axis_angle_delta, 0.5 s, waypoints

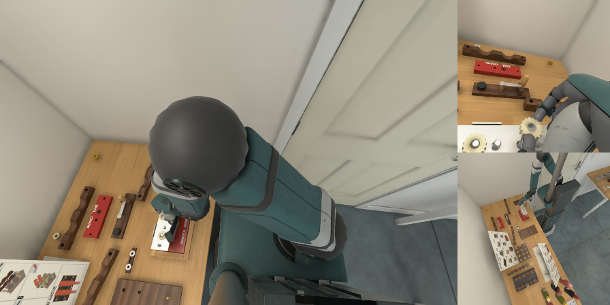R 105 409 200, -28 17 -94, 56 83 -1, 10, tips 18 29 107, 18 63 108, 6 45 63. Base. Head 4 64. Camera 3 178 929, 44 3 -90, 6 -100 0

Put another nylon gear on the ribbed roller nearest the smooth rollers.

position: 0.0 0.0 -1.1; rotation: 0.19 -0.17 -0.97 0.1; gripper: 0.0; thumb: 0.0 0.4 -0.2; index: 0.1 -0.7 -0.3; middle: 0.0 0.0 0.0
base: 0.0 0.0 0.0
head: -0.1 0.0
